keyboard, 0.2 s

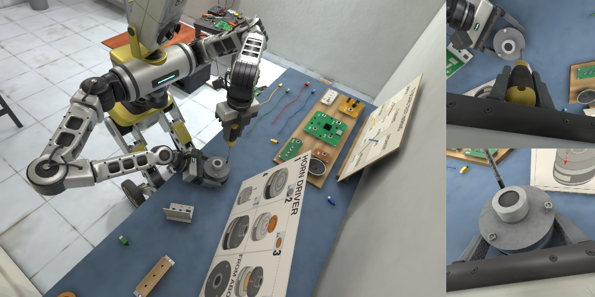R 48 733 494, 86 50 8, 9 0 -100, 92. L 83 543 506, -1 100 0, 87 1 48, 33. Base. Camera 1538, 8 77 64, 99 -10 0

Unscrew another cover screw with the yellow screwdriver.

R> x4 L> w1 e26 x15
